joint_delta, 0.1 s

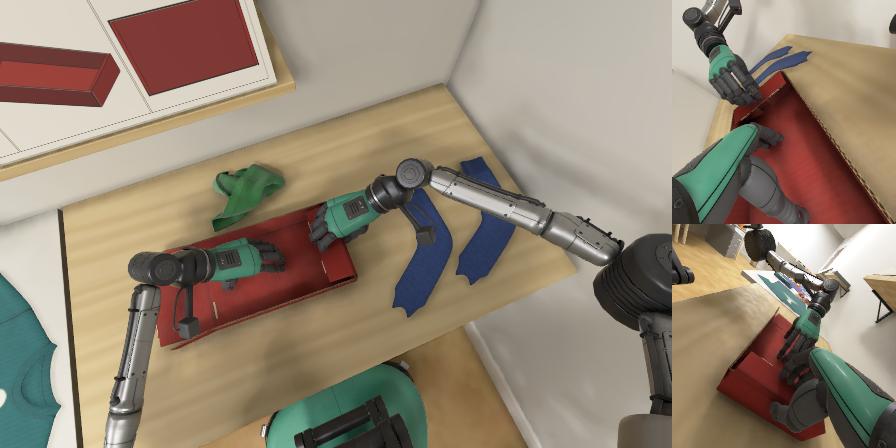R joints 74 53 -83 87 125 -54 -75, 497 -137 60, 2 22 -98, 4 98 22, 35, tips 15 24 124, 21 75 125, 5 74 123, -12 70 122, -28 72 109. L joints 42 18 -33 82 66 -82 -60, 505 48 15, 2 -3 -100, 0 100 -3, 96, tips 15 11 122, 21 -106 124, 4 -107 125, -13 -107 122, -28 -103 103. Torso joints 241. Base. Camera 300 -54 676, 35 -14 -93, -38 -93 0

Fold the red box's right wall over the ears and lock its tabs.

R500484486482482501506485t503532488i500482497m500491499r500500500l500500500 L504494489475492498492491t502497501m502508503l500499499 T498 B500500500
